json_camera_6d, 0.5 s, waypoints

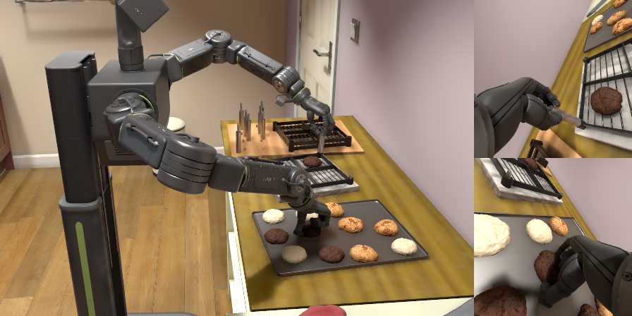R 183 183 1307, 1 92 39, 77 -26 58, 36, tips 13 6 94, 12 73 94, 5 37 62, -8 34 55, -17 33 50. L 270 -82 1668, 23 90 36, -81 -2 58, 13, tips 11 -27 104, 19 -50 105, 4 -56 105, -9 -36 47, -18 -35 43. Camera 1551, -1 -92 -39
{"right": {"position": [0.183, 0.183, 1.307], "rotation": [-0.633, -0.301, 0.713, 0.774, -0.255, 0.580], "gripper": 0.036, "thumb": [0.013, 0.006, 0.094], "index": [0.012, 0.073, 0.094], "middle": [0.005, 0.037, 0.062], "ring": [-0.008, 0.034, 0.055], "little": [-0.017, 0.033, 0.050]}, "left": {"position": [0.270, -0.082, 1.668], "rotation": [-0.532, 0.426, -0.732, -0.814, -0.018, 0.581], "gripper": 0.013, "thumb": [0.011, -0.027, 0.104], "index": [0.019, -0.050, 0.105], "middle": [0.004, -0.056, 0.105], "ring": [-0.009, -0.036, 0.047], "little": [-0.018, -0.035, 0.043]}}

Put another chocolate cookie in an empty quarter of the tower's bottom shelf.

{"right": {"position": [0.183, 0.177, 1.305], "rotation": [-0.633, -0.302, 0.713, 0.774, -0.255, 0.580], "gripper": 0.020, "thumb": [0.013, 0.011, 0.096], "index": [0.013, 0.067, 0.094], "middle": [0.005, 0.037, 0.057], "ring": [-0.008, 0.034, 0.051], "little": [-0.018, 0.033, 0.047]}, "left": {"position": [0.220, -0.147, 1.654], "rotation": [-0.608, 0.398, -0.687, -0.769, -0.082, 0.634], "gripper": 0.026, "thumb": [0.012, -0.020, 0.105], "index": [0.019, -0.058, 0.105], "middle": [0.005, -0.059, 0.105], "ring": [-0.009, -0.034, 0.052], "little": [-0.018, -0.033, 0.047]}}
